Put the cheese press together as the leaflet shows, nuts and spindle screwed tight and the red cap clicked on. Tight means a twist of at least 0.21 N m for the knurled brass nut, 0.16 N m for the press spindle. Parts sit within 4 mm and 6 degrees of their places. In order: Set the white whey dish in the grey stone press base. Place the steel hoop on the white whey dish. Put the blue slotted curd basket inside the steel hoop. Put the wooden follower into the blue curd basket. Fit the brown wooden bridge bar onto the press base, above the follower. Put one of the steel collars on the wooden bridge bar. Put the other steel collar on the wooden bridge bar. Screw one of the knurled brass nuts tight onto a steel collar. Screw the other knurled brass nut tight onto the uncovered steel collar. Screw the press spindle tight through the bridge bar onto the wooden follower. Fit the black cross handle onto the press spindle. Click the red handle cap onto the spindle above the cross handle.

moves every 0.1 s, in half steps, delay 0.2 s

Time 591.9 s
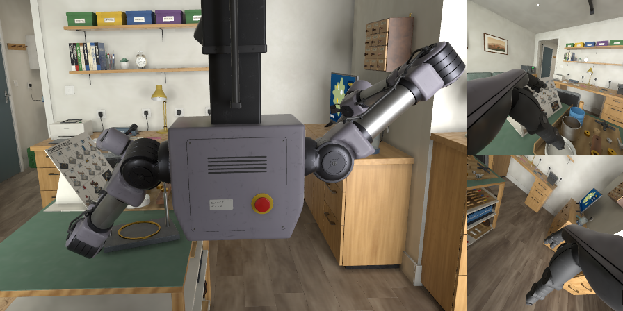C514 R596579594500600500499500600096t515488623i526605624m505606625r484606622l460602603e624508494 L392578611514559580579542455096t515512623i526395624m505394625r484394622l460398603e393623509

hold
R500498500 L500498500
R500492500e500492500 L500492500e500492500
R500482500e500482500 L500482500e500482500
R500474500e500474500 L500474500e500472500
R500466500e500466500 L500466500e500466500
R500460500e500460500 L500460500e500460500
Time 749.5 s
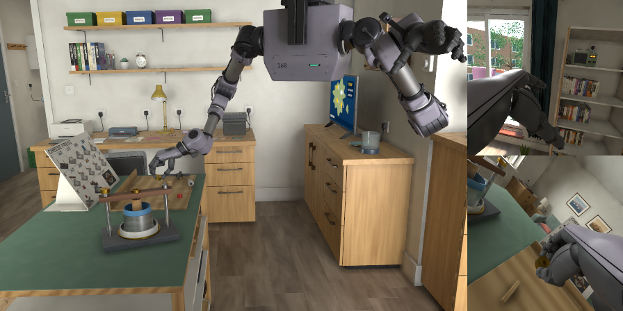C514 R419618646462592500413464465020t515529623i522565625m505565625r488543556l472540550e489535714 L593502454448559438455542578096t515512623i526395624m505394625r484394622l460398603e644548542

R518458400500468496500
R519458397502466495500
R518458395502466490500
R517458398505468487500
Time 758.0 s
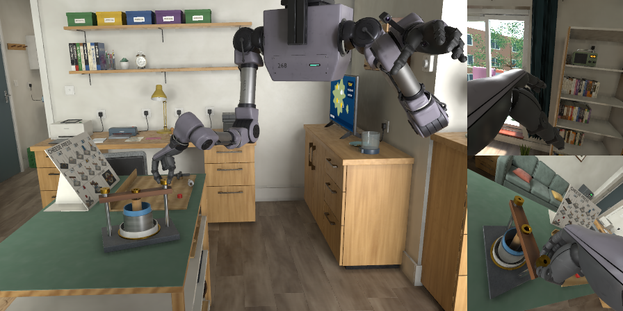C514 R438602579500600499422501562020t515531624i522566625m505567625r488543555l472540551e507568625 L593502454448559438455542578096t515512623i526395624m505394625r484394622l460398603e644548542

hold
hold
Rt504525490i499488496m500490496
R497498504500496500500t501509498i500496499m500496499
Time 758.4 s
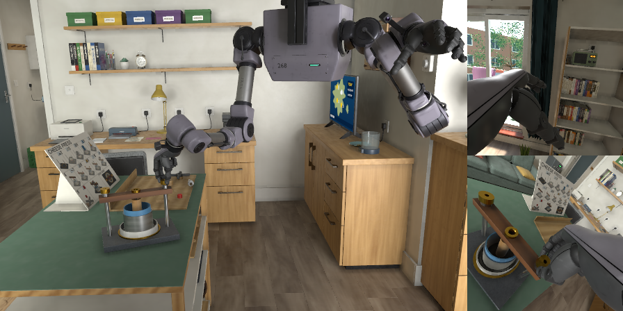C514 R438602579500600500438500578020t515531624i522566625m505567625r488543555l472540551e505567622 L593502454448559438455542578096t515512623i526395624m505394625r484394622l460398603e644548542

Rt500499500i500501500m500501500
R499500503502488499500
R501500502502452499500t500501499i500501500m500501500
R503502501502410499500t500501499i500501500m500501500
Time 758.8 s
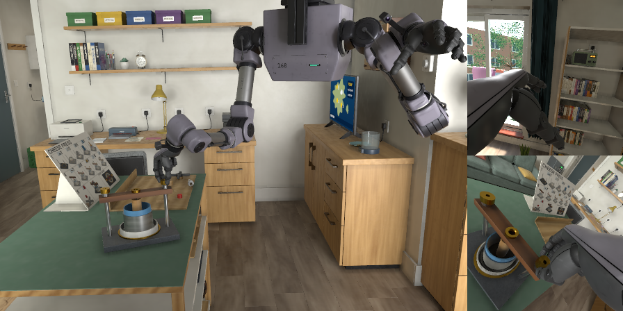C514 R437602579500600500436500577024t515528624i522567625m505568625r488543555l472541551e505567622 L593502454448559438455542579096t515512623i526395624m505394625r484394622l460398603e644548542

R504502505500388500500t500499500i500503500m500503500
R504500503500384500500t500495500i500505500m500505500r500499503l500499502
R502498504500384500500t500494500m500503500r500497506l501498505
R502500504498384501500i500501500r500498507l501497506
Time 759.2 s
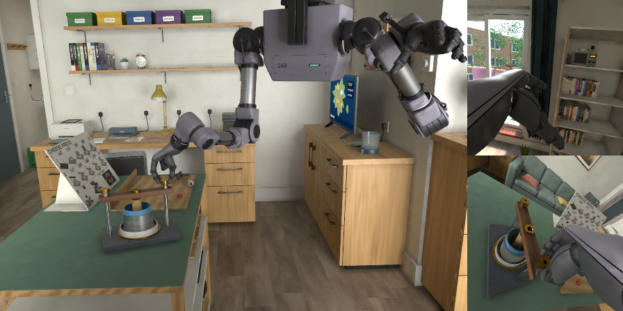C514 R438602579500600500404500526028t515527624i523570625m505571625r488543555l472540551e511570633 L593502454448559438455542579096t515512623i526395624m505394625r484394622l460398603e644548542

R502500504498382501500t500499500m500498500r500499506l500499505
R502500504497382499500r500500504l500500504
R501498502499382498500r500500503l500500502
R499498503499384498500
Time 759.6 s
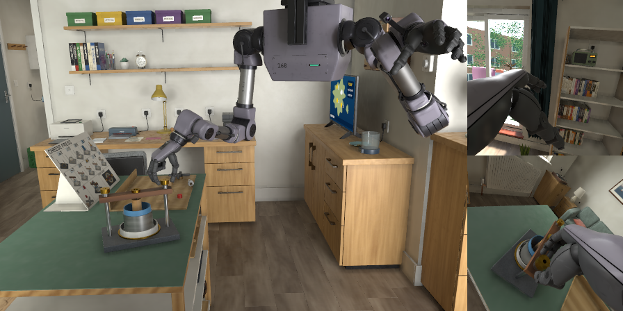C514 R438602580499600501420500439034t515522624i523572625m505572625r489540564l473538558e504570660 L593502454448559438455542579096t515512623i526395624m505394625r484394622l460398603e644547542

R499498503499384498500
R497498504498382496500
R497498504498384496500
R496498502498384496500
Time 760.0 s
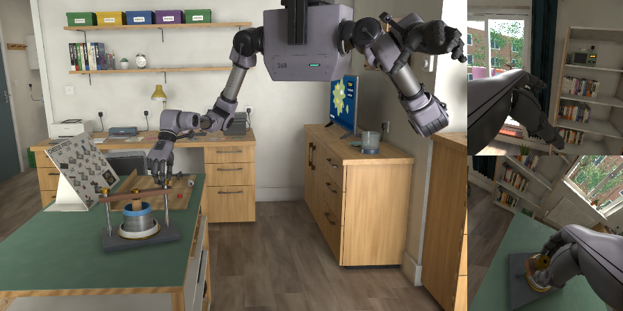C514 R438602580499600501480501402034t515522624i523572625m505571625r489540566l473538559e485563673 L593502454448559438455542579096t515512623i526395624m505394625r484394622l460398603e644548542

R498498501498382496500
R497498499498384496500t500501500i500499500m500501500
R497498499501382497500t500504500i500496500
R497498499501390497500t500508500i499492500
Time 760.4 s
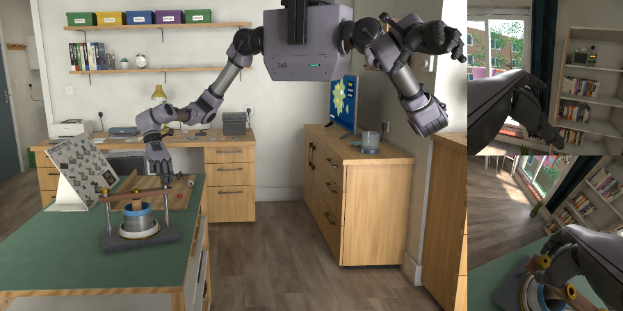C514 R438602581499600500557501418034t515522624i523572625m505571625r489540566l473538559e467554669 L593502454448559438455542578096t515512623i526395624m505394625r484394622l460398603e644548542

R499496498501422497500t500504500i500501500
R499498498501462497500t500503500
R500500500502490499500t500503500
R502500499502508499500
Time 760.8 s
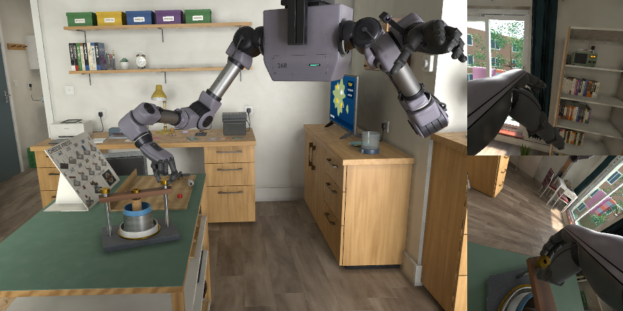C514 R437602581500600499595500468027t515528624i522569625m505572625r489540566l473538559e465556647 L593502454448559438454542578096t515512623i526395624m505394625r484394622l460398603e644548542

R502500499501548502500t500505499i500497500m500497500
R501500502501590502500t502518494i499490498m500491497r500500498l500500498
R504502503500614500500t503529488i499484496m500486495r500500497
R505500502497618499500t505531486i499483495m500486494r500500497l500500497
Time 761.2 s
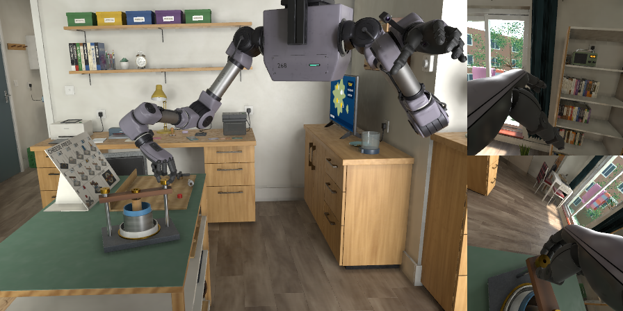C514 R437602580499600500587501451025t515530624i523570625m505570625r489540566l473538559e465556649 L593502454448559438455542579096t515512623i526395624m505394625r484394622l460398603e644548542

R506500499497618499500i499482495m500485495r500500497
R505500497498618501500r500500497l500500498
R505498496496618502500r500500497l500500498
R505500496496618502500r500501497l500500498
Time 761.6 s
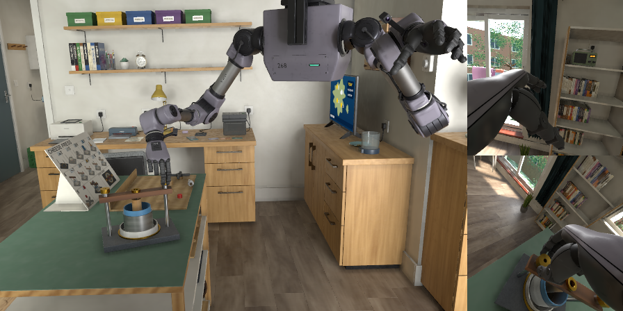C514 R438602581500600501523501403021t514532623i522569625m505568624r489541562l473538556e469554672 L593502454448559438455542579096t515512623i526395624m505394625r484394622l460398603e644547542

R502500495499618503500
R500500496501618502500t505531486r500501497l500501498
R500498496501618502500
R497500495501618502500
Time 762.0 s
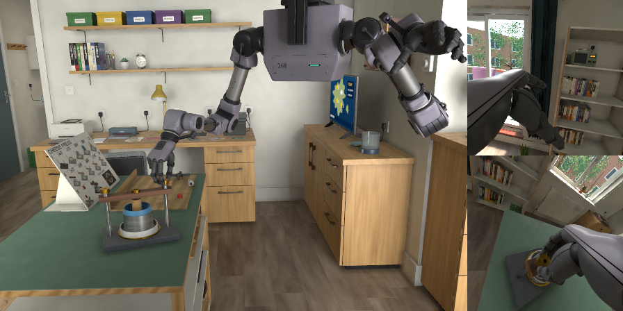C514 R438602580501600500436501424021t515532624i522568625m505567624r488542558l473538553e496568667 L593502454448559438455542579096t515512623i526395624m505394625r484394622l460398603e644548542

R497500495502618504500m500487495r500501499l500501499
R497498495502620504500
R496498495504616503500
R494498496503620501500
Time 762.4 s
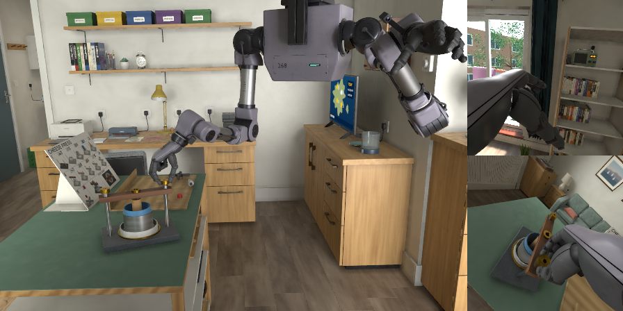C514 R438602580501600499401501485021t515531624i522568625m505567624r488542556l472539552e510572650 L593502454448559438455542578096t515512623i526395624m505394625r484394622l460398603e644548542

R495498498503618501500
R494498501503612501500
R494498501503572501500
R496498502503532501500
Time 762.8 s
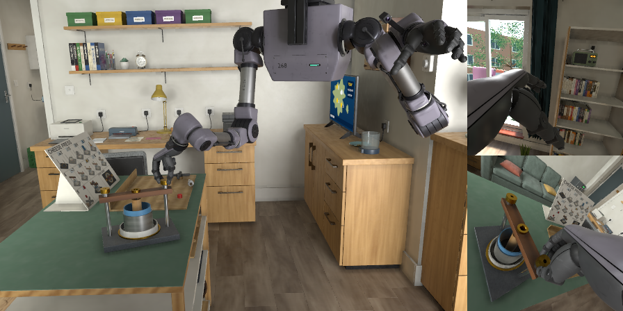C514 R438602579501600499427501569021t515531624i522567625m505567624r488543556l472539551e507568625 L593502454448559438455542578096t515512623i526395624m505394625r484394622l460398603e644548542

hold
R496498502
Rt504525490i499488496m500491496l500501500
R496498502501498502500t501509498i500496499m500497499
R496498502501496502500t500499500i500501500m500501500l500499500
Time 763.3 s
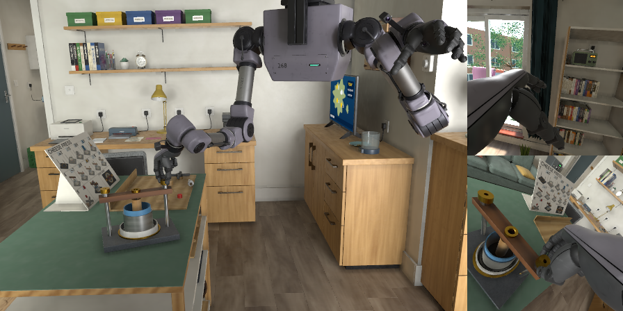C514 R438602579500600500438500578021t514531624i522567625m505567624r488543556l472539551e505567622 L593502454448559438455542579096t515512623i526395624m505394625r484394622l460398603e644548542

R496498502500494500500l500499500
R498500501500488500500i500501500m500501500
R501500502500452500500t500501499i500501500m500501500
R503500501502412499500t500499499i500503500m500503500
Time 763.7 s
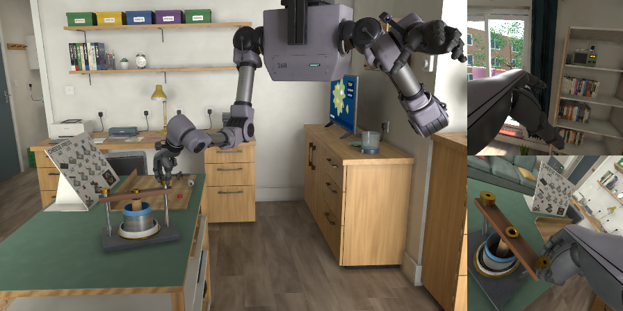C514 R437602579500600500435500576025t514528624i522568625m505569625r488543556l472539551e505567622 L593502454448559438455542579096t515512623i526395624m505394625r484394622l460398603e644548542

R504502505502390499500t500498500i500503500m500504500
R502500504500384500500t500498500m500502500
R502500504498384501500i500499500
R501500502498384501500t501497500i500499500m500499500r500498505l500499504
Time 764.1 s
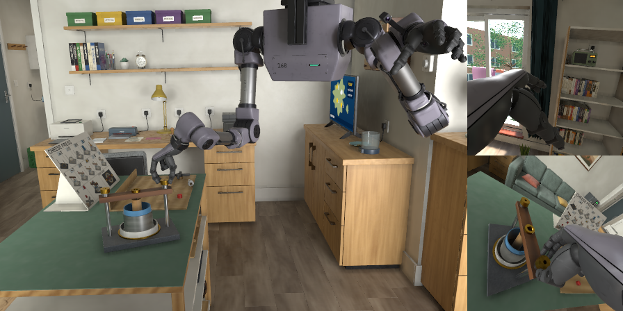C514 R438602579500600501403500526030t514526624i523571625m505572625r488543556l472539551e511570633 L593502454448559438455542579096t515512623i526395624m505394625r484394622l460398603e644548542

R502500504498382501500m500498500
R501498502497384499500m500499500r500499505l500499505
R502498504499382498500r500499505l500499504
R499498503499384498500r500499504
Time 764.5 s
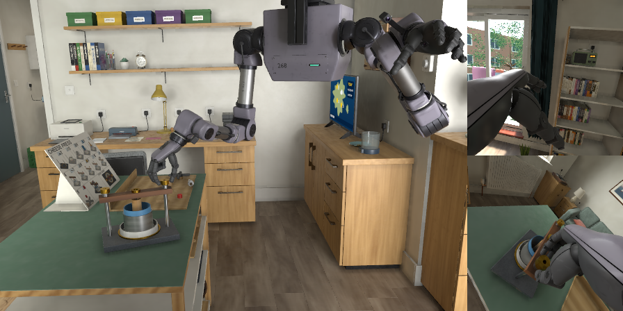C514 R438602580499600501415500447032t515524624i523571625m505571625r489541560l473538555e508572654 L593502454448559438455542579096t515512623i526395624m505394625r484394622l460398603e644547542

R499500503498386496500r500500503l500500502
R497498504498384496500i500501500r500500502
R497498504498384496500t500499501m500500501
R498498501498382496500
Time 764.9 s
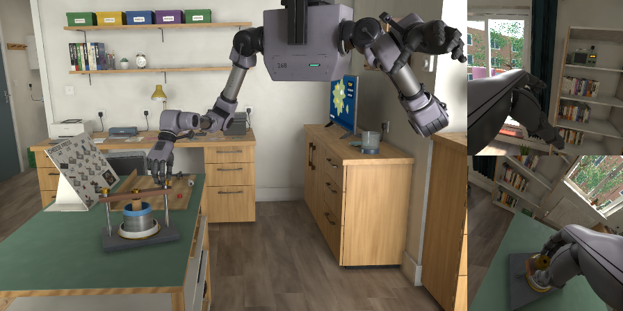C514 R438603581499600501489501401032t515523624i523571625m505571625r489540565l473538559e479560675 L593502454448559438455542579096t515512623i526395624m505394625r484394622l460398603e644548542

R498498501498384496500
R497498499498382496500t500502500i500499500m500498500
R497498499501384497500t500506500i500496501m500495500
R499498498501390497500t500506500i499492501m500499500
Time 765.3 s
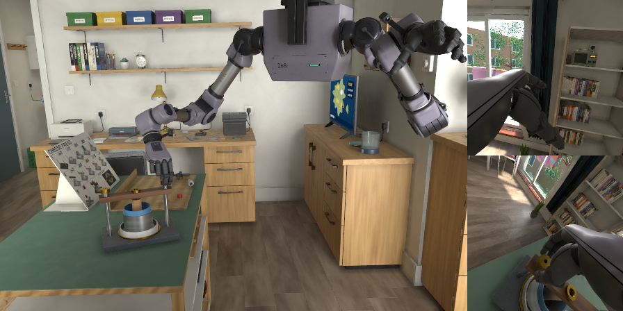C514 R437603581499600500565501424033t515523625i523571625m505571626r489540566l473538559e466554663 L593502454448559438455542578096t515512623i526395624m505394625r484394622l460398603e644548542

R500496500501424497500t500506500i500495500
R498498501501462497500t500501499m500498499
R498500501502490499500t501513496i499492497m500491497r500500499l500500499
R500500500502508499500t502524491i499485495m500486495r500500497l500500497
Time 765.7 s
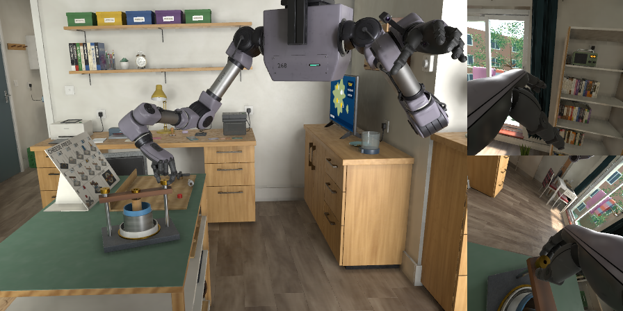C514 R437602581500600499595500468025t515528625i522567626m505570626r489540566l473538559e465556647 L593502454448559438455542578096t515512623i526395624m505394625r484394622l460398603e644548542

R500498500503548501500
R501498502501590502500t503523492r500500497l500500498
R501498502500614500500t503524491i499486496m500487495r500500497l500500498
R500500500498620501500t504527489i499484495m500485494r500500497l500500498
